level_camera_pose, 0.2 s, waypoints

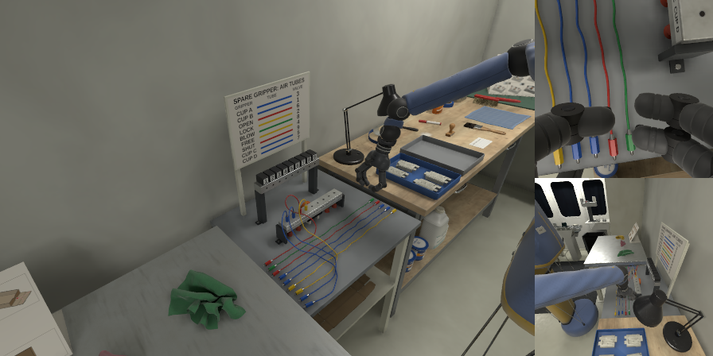R 389 818 1140, -27 96 -8, -47 -6 88, 14, tips 0 -19 158, 15 18 160, -15 18 160. Base. Camera 941, -4 54 84, 100 7 0
R597704535473596492453494588014t500500500i500500500m500500500 B500500500

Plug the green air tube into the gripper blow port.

R602710541497599487443509582015t500499500i500501500
